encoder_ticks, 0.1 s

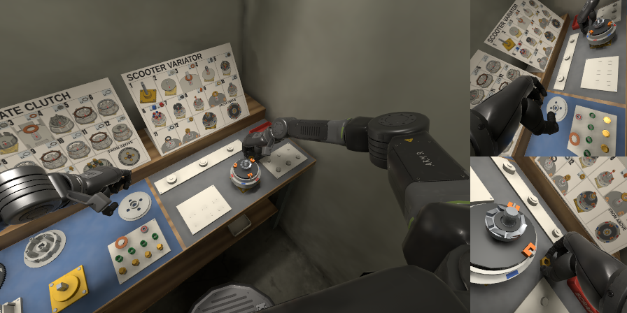R joints 71 38 -105 63 112 -26 -36, 570 -223 17, 0 0 -100, 71 70 0, 7, tips 15 31 125, 16 62 126, 7 44 66, -10 41 58, -21 40 52. L joints 67 65 -82 128 50 -58 45, 398 194 182, 0 0 -100, -90 44 0, 23, tips 16 -21 106, 17 -73 107, 6 -44 74, -10 -40 66, -21 -39 59. Torso joints 379. Base. Head -15 50. Camera 67 -20 666, 62 -17 -77, -26 -97 0
2856,2478,856,2761,3318,1752,1643,7,15,31,125,16,62,126,7,44,66,-10,41,58,-21,40,52,2814,2792,1120,3508,2613,1392,2561,23,16,-21,106,17,-73,107,6,-44,74,-10,-40,66,-21,-39,59,379,0,0,2048,1877,2617

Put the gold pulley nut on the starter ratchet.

2887,2494,844,2796,3298,1743,1681,0,17,46,120,18,46,121,7,44,64,-10,41,57,-21,41,51,2814,2792,1120,3508,2612,1392,2562,23,16,-20,106,17,-74,108,6,-44,75,-10,-41,66,-21,-39,59,379,0,0,2048,1877,2615
